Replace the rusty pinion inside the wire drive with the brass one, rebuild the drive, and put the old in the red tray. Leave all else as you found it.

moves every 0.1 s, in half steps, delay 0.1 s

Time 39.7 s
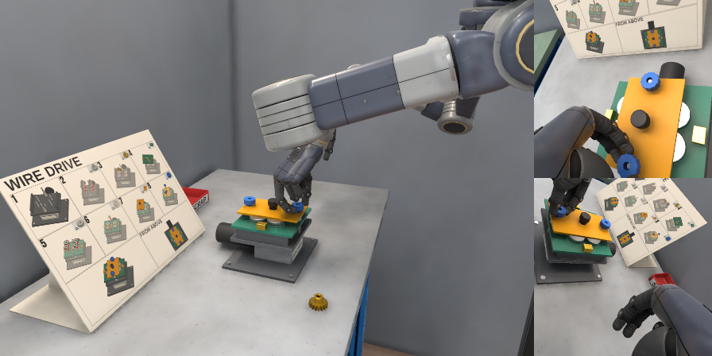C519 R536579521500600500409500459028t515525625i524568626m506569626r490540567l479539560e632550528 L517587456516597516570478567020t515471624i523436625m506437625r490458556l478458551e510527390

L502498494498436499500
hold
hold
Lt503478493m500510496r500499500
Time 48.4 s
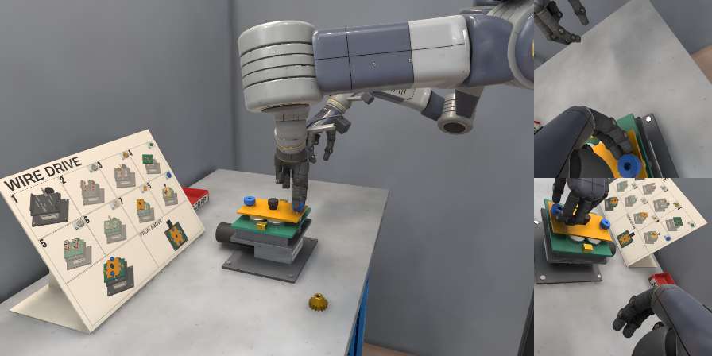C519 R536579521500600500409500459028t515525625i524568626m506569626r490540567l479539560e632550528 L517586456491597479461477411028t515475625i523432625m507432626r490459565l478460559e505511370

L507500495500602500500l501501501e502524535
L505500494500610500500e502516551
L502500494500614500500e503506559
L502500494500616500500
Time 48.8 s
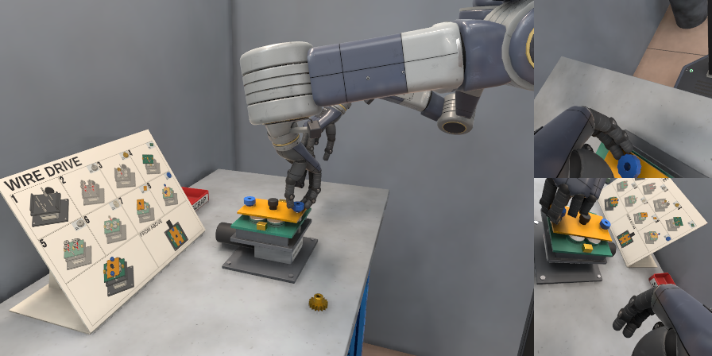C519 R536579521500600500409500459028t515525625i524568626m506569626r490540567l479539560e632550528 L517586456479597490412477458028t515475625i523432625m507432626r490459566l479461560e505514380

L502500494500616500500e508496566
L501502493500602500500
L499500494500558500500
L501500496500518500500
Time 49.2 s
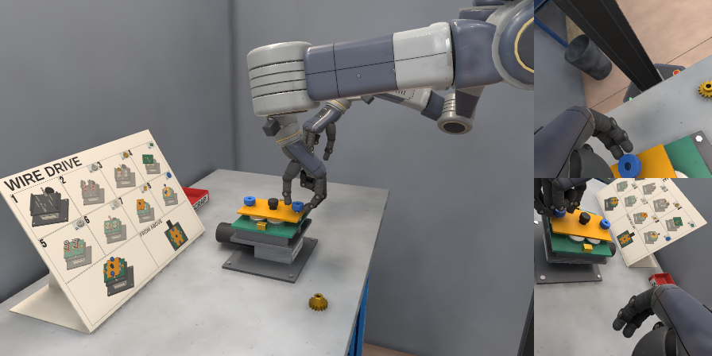C519 R536579521500600500409500459028t515525625i524568626m506569626r490540567l479539560e632550528 L517586456479597508408478532028t515475625i523432625m507432626r490459566l479461560e507514391

hold
hold
Lt500494500i500505500m500506500
hold
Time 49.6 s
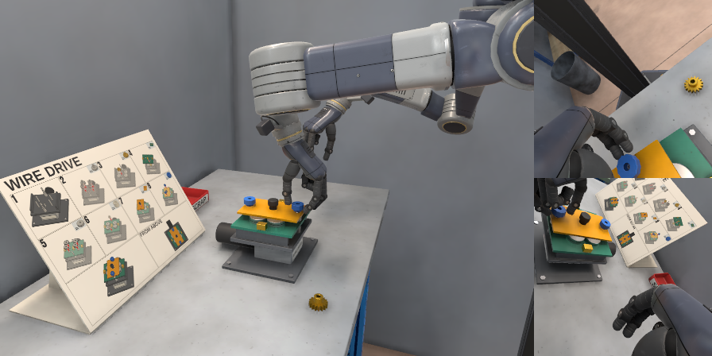C519 R536579521500600500409500459028t515525625i524568626m506569626r490540567l479539560e632550528 L517587456479597508409478535028t515475625i523432625m507432626r490459566l479461560e507514391

Lt500497500i500505500m500506500
Li500501500m499502499
Lt501489497i500504499m499506497r500500499l500500499
L501500498500492500500t502480494i499508498m499509496r500500497l500500497
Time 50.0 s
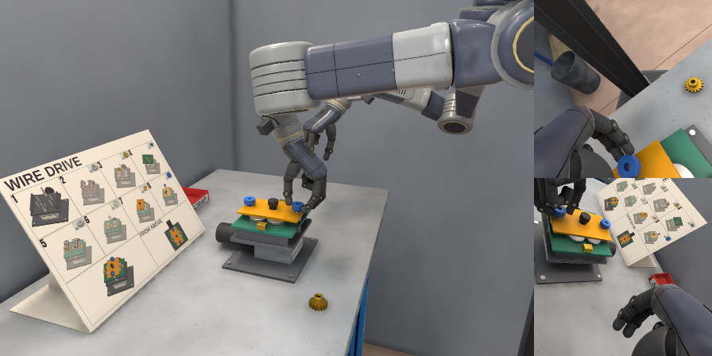C519 R536579521500600500409500459028t515525625i524568626m506569626r490540567l479539560e632550528 L517587456479597508409478534021t515472625i524436625m506436626r490459565l479461559e507514391

L502500501500450500500t502475491i498511496m500512494l501500497e495498481
L502498501502406501500t502476492m500512495r500500497
L500498503502388501500m499513495r500500497l501499497e492506440
L500498503502384501500
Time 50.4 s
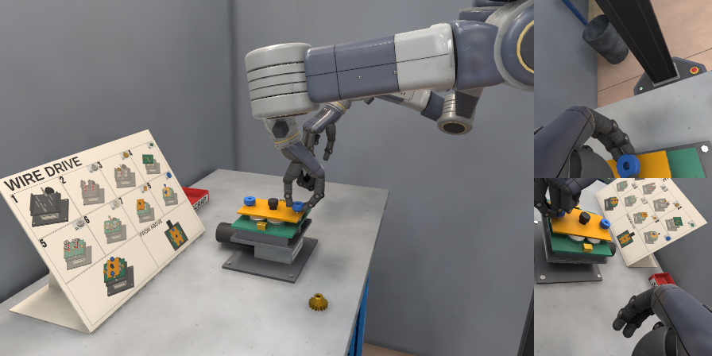C519 R536579521500600500409500460028t515525625i524568626m506569626r490540567l479539560e632550528 L517587456478597495405477478020t516471624i523437625m506436625r490459562l479461556e505514382

L497498503502386501500r500500497l500500498e497494441
L497498503500390500500r500500497l500500498
L496498502500396500500e498476462
L497498500502404501500
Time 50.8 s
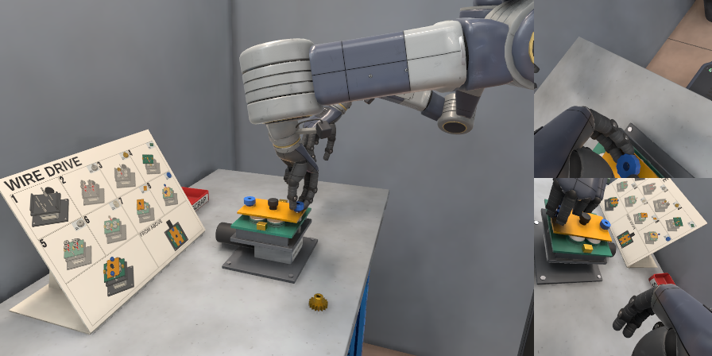C519 R536579521500600500409500460028t515525625i524568626m506569626r490540567l479539560e632550528 L517587456489597480453477415019t516471625i523437625m505436625r491460558l479460553e505511371

L497498500502410501500t501476492r499499498l500499499
L496498499500412500500
L496498499500412500500
L497498497500412500500t500476492r500499499l500499499
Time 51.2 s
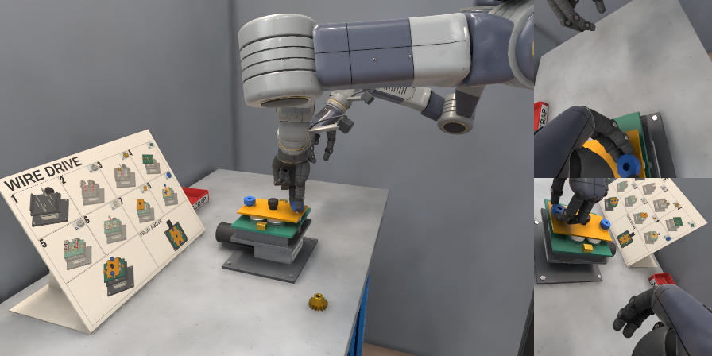C519 R536579521500600500409500460028t515525625i524568626m506569626r490540567l479539560e632550528 L517587456504597477516477404019t516471625i523437625m505436625r490459557l479459552e504507369

L497498497500408500500
L495498496500404500500
L497498495502396501500
L497498495500386500500e504530549
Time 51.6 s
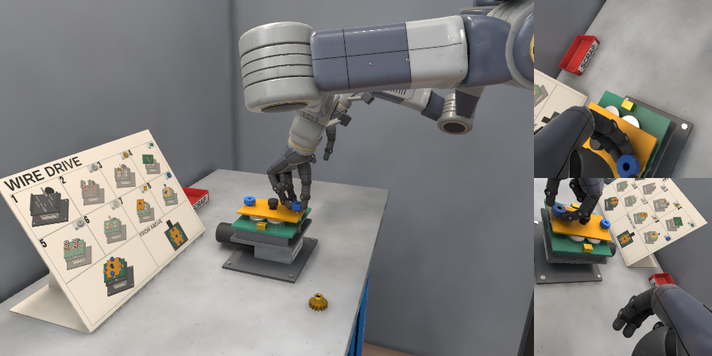C519 R536579521500600500409500460028t515525625i524568626m506569626r490540567l479539560e632550528 L517586456518597486576478439019t515471625i523437625m505436625r490458556l478459551e505511373

L498498493500382500500e506526562
L498498493499382502500
L499498492500384500500e515536561
L502498491500384500500e515532554
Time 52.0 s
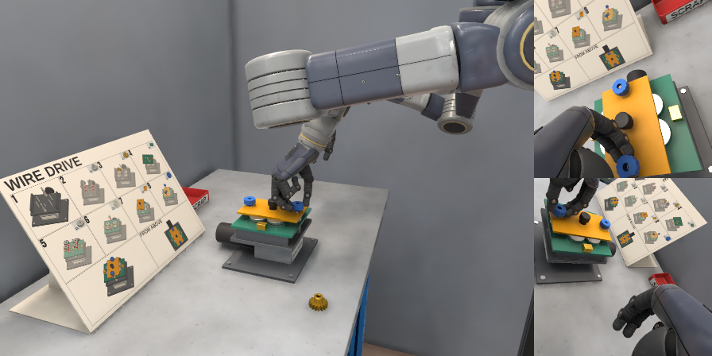C519 R536579521500600500409500459028t515525625i524568626m506569626r490540567l479539560e632550528 L516586456521598506595478521019t514471625i523438625m505436625r490458556l478459551e507518386

L504500493498384499500e518532551
L505500494500394497500e518534538
L505496494500436500500
L504486495
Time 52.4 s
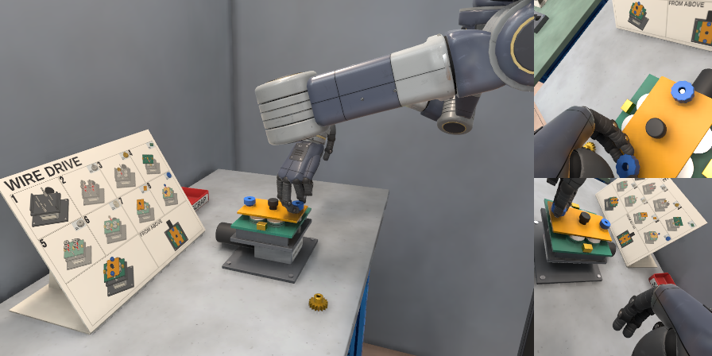C519 R536579521500600500409500459028t515525625i524568626m506569626r490540567l479539560e632550528 L516586456513598518558478579019t514471624i523438625m505436626r490458556l478459551e510525393

L503470497
R499498494500504500500 L495458493500508500500e488460496
R488498483498520499500 L472464477500532500500e476428470
R475500467497540497500 L450476460500558503500e473432434
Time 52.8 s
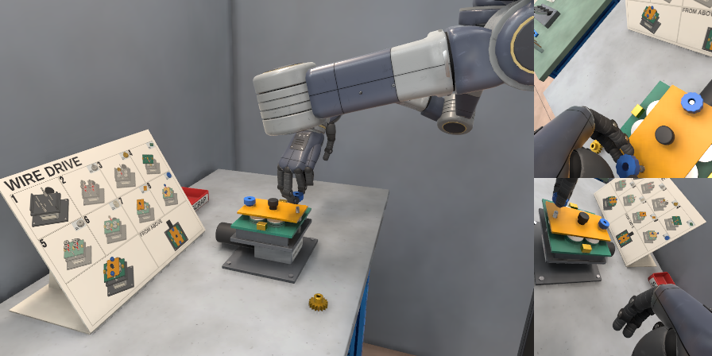C519 R535579520501600499406500466028t515525625i524568626m506569626r490540567l479539560e632551528 L514579454514598517565478573019t514471624i523438625m505436626r490458556l478459551e507516391

R459500449495560496500 L433488446500576503500e479450403
R451498437495576493500 L424494438502586504500e490466386
R446496433494584492500 L421498438501590506500e502478375
R445496435492586494500 L423498440501590506500e515482378
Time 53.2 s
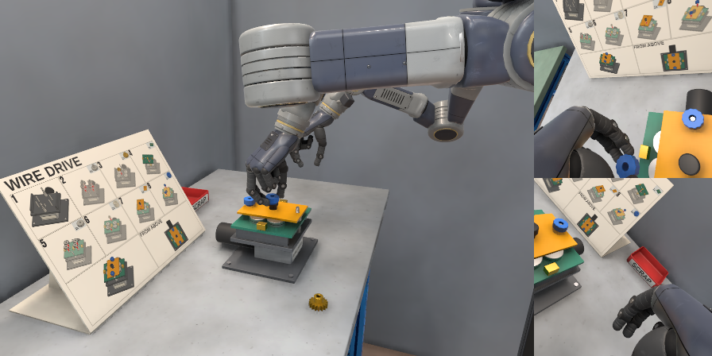C519 R525579507504600493402505518028t515525625i524568626m506569626r490540567l479539560e619556525 L498577441519598507596480520019t514471624i523438625m505436626r490458556l478459551e505508367

R447498436492586494500 L424498441501590506500e525478381
R448498437494584495500 L429498442501588506500e533484390
R454500442494576495500 L435500447501580506500e531488417
R459500449494568495500 L443504453502572504500e528492437
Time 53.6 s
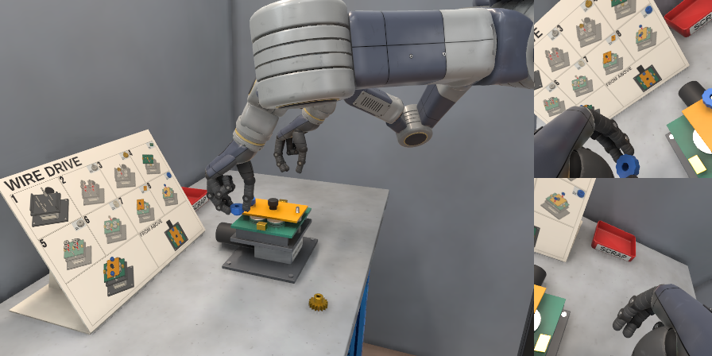C519 R512579492502599485436513576028t515525625i524568626m506569626r490540567l479539560e593557518 L480578427515599494586484452019t514471624i523438625m505436626r490458556l478459551e511503344

R462498451497564495500 L444510457502566504500
R464498452497562495500 L448520460502560504500
R463500454494562495500 L451532462502558504500
R461500450494564495500e416454455 L460550467502552504500
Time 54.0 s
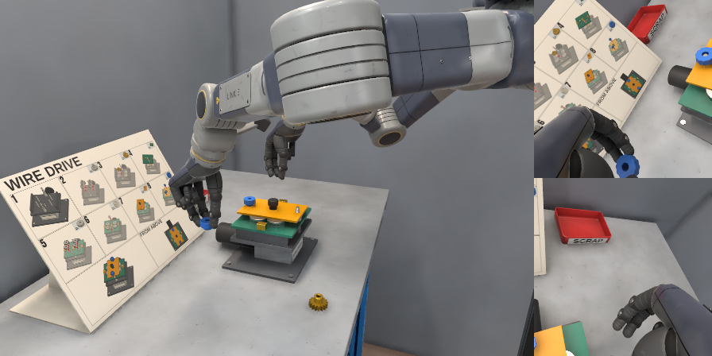C519 R504579483498598482473517595028t515525625i524568626m506569626r490540567l479539560e573553506 L469582419510599490560486421019t514471624i523438625m505436626r490458556l478459551e515508336

R460500444494568495500e408416474 L470570473500540503500
R456498446494576495500e408404467 L481584482499530504500
R452498445494580495500e418416436 L491596492500516503500
R459504449493570496500e441446421 L498596499499506502500
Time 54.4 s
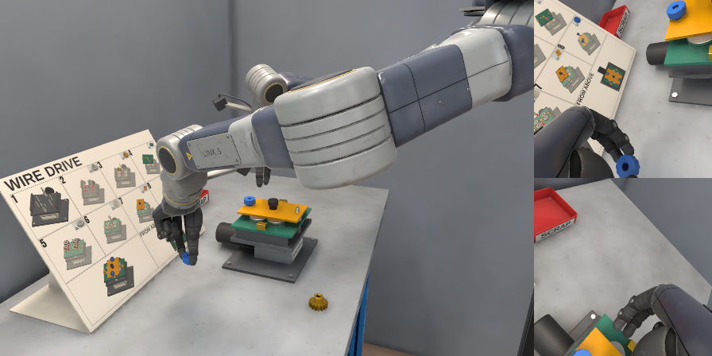C519 R492579469491598481535521591028t515525625i524568626m506569626r490540567l479539560e554535496 L464604415506599489541487410019t514471624i523438625m505436626r490458556l478459551e516523339

R480524468494542498500e473480444 L503582500
R495540491498518499500 L504562501
R503536503 L506542502
R505522504499500502500 L503524503
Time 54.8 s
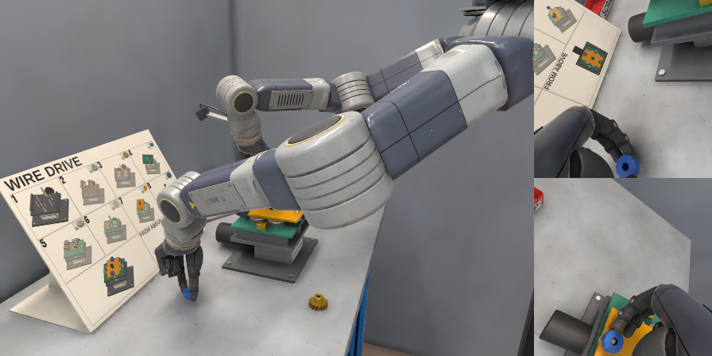C519 R490585466490598481547522585028t515525625i524568626m506569626r490540567l479539560e551533488 L464616415505599488541487410019t514471624i523438625m505436626r490458556l478459551e518531343

R503510503 L502508501
hold
hold
hold
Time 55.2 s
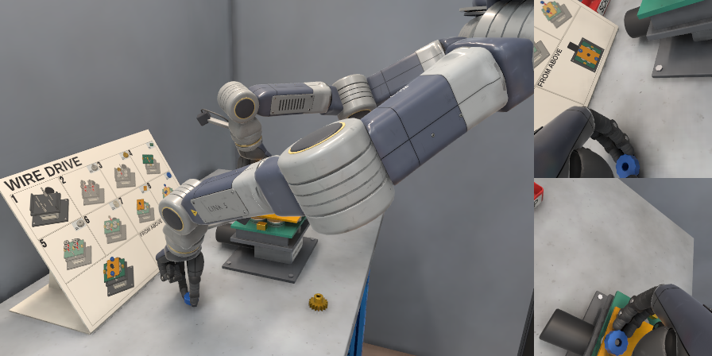C519 R490587466489597480547523585028t515525625i524568626m506569626r490540567l479539560e551534488 L464617415505599488541487410019t514471624i523437625m505436626r490458556l478459551e518532344

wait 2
R503500503
R505500504
hold
R503498503
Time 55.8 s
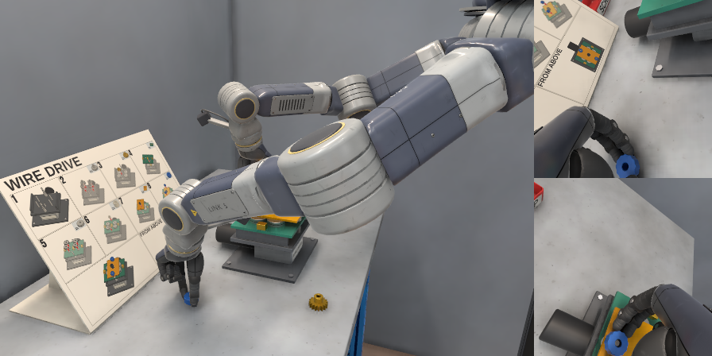C519 R490587466489597480547523585028t515525625i524568626m506569626r490540567l479539560e551534489 L464617415505599488541487410019t514471624i523438625m505436626r490458556l478459551e518532344

hold
Rt500504500i500496500m500496500 Lt500480494i499508498m500511496r500499500
Rt500507500i500494500m500494500 Lt500491498i500503499m500505498
R502498501i500494499m500494499 Lt500501500i500499500m500499500r500501500
Rt500504499i500497499m500498499 Lt500502500i500498500m500498500r500501500
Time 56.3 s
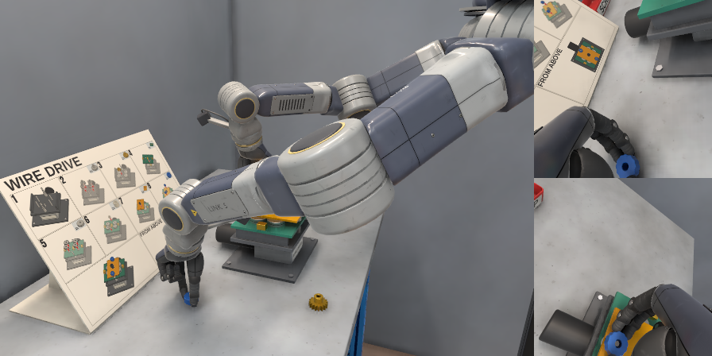C519 R490587466489597480547522585022t515527625i524565626m506565626r490540567l479539560e551534489 L464617415505599488541487410021t514472625i524436625m505435626r490458556l478459551e518532344

Rt501512496i499494498m500494497r500500498l500500498 Lt500503500i500497500m500497500
Rt502521493i498491497m500490496r500500497 Lt500504500i500496500m500497500
Rt503525491i498488496m500488495r500500497l501500497 Lt501504500i500496500m500496500r500500503l500500502
Rr500500497 L504494501i500497500r500501504l500501503
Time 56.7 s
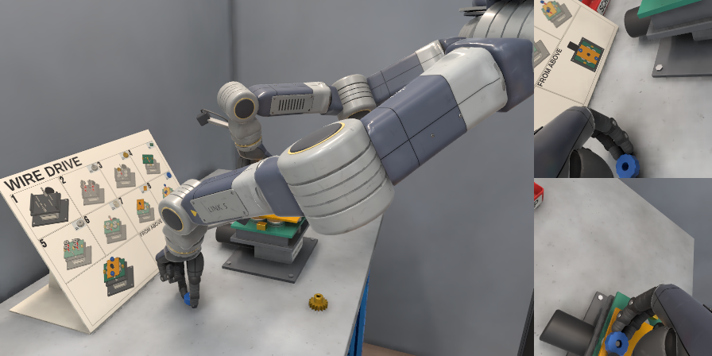C519 R490587466489597480547523585020t515529624i524564625m506565626r490540564l479539558e551534489 L464617415505599488541487410030t514476625i524432625m505431626r490459557l478459552e518532344

R503498503500496500500t502523492r500500497l501501497 L504488501t501501500m501499499l501502506
R500498503500460500500m499488495r500500497 L502476501i500499500r500501506
R499498504500414500500r500500497l500500498 L502460501l500500503e494476492
R497498503499390502500r500500497l500500498 L507440498r500500504l500500502e494462482
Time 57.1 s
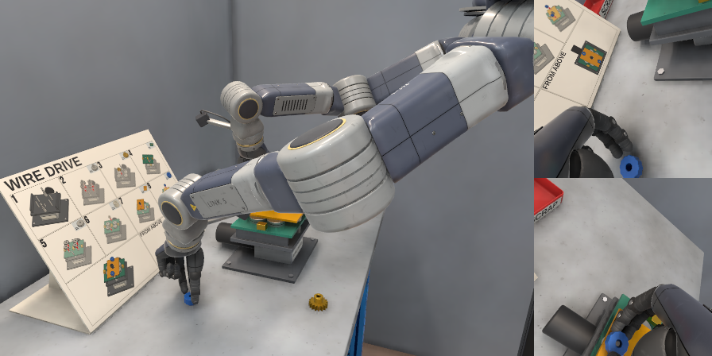C519 R490587466499597477507523597019t515530624i524564625m506564626r491540560l479540554e553535493 L464611415505599488541487410032t515477625i524430625m506430625r490460564l478460558e517529342

R496500502499384502500 L511424493502500501500e498456470
R497500500500384500500r500501498l500501498e526496563 L526422480504500501500r500500501e514460452
R498500499502384501500 L546428463506500502500t500499500l500500501e534466433
R497500497500384500500 L558436452507500504500e549468424
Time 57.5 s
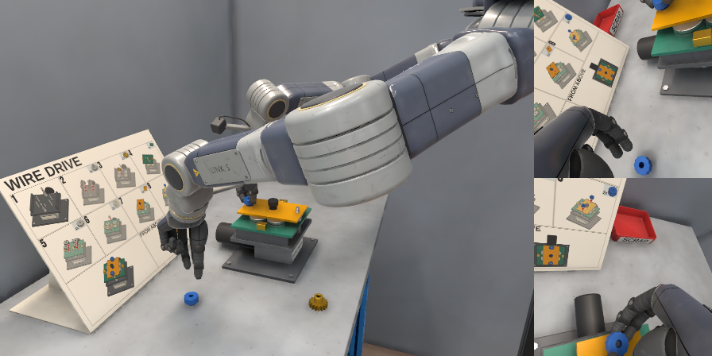C519 R490587466517597485429523566019t515529624i524563625m506564625r491541558l479541552e559535507 L471594409503600492541491409032t515477625i524430625m506430625r490460566l478461559e521520331

R498500496500384500500r499501499l500501499 L561442447509500502500e558472426
R500500497499384502500 L560444448509500502500
R501500496497388500500e521490535 L558446452509500502500
R501500496499392502500r500501499e510478526 L548456460506502502500
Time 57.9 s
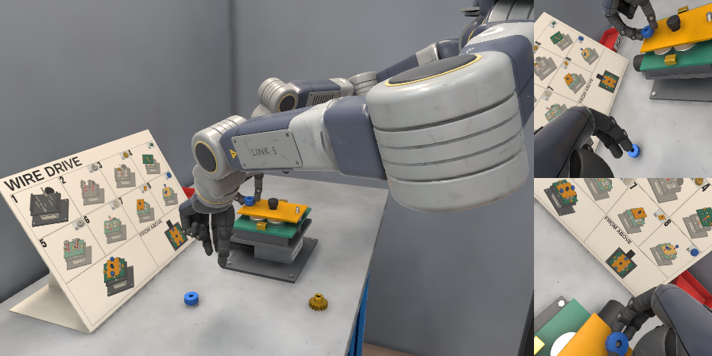C519 R490587466523597500403523499019t515529624i524563625m506564625r490541557l478542551e565533516 L482583399501600498542498409031t515476625i524430625m506430625r490460566l478461559e536514315

R503500497499396502500 L537468471504502501500
R503500497499398502500 L525480482503500500500
R504500495500398500500 L512490492
R505500497500398500500e476490478
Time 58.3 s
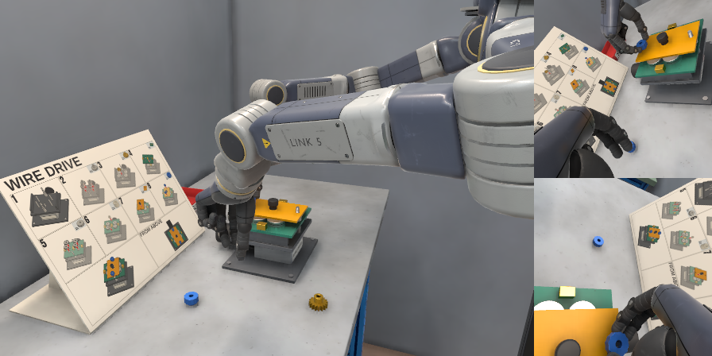C519 R490587466515597518439523424019t515529624i524563625m506564625r490542556l478542551e564531517 L487579394500600500541500409031t515476625i524430625m506430625r490460566l478461559e543513310

R505500497500396500500 L500500500500500500500
R507500498500394500500
R508500499500388500500
R508500499500384500500e452472438
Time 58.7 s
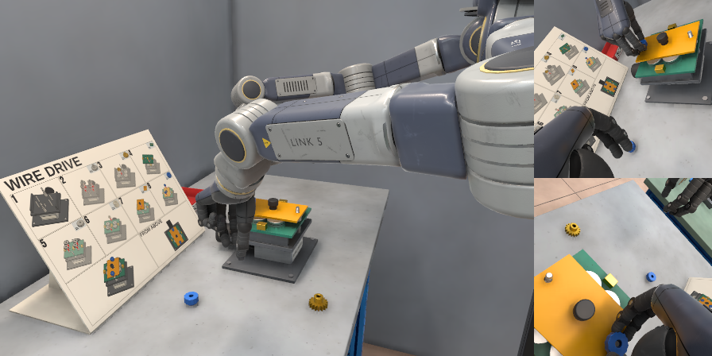C519 R490587466499597523503523403019t516529624i524563625m506563625r490542556l478542551e556528509 L487579394500600500541500409031t515476625i524430625m506430625r490460566l478461559e543513310

R507500501498382499500
R509500502498388499500
R507500501501428498500
R504500501501472498500t499524492m500490496r500501499
